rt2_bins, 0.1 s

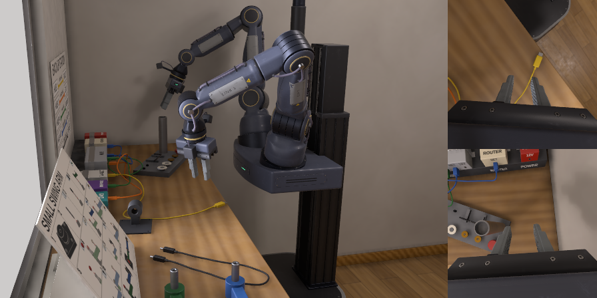R 416 -340 200, 44 -1 -90, -2 -100 0, 40. L 388 318 107, -18 -19 -97, -72 69 -1, 31. Base. Camera 646 1603 548, -24 -93 -27, -97 24 1

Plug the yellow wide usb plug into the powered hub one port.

0 128 128 128 128 128 128 162 118 129 117 128 128 114 183 128 128 128
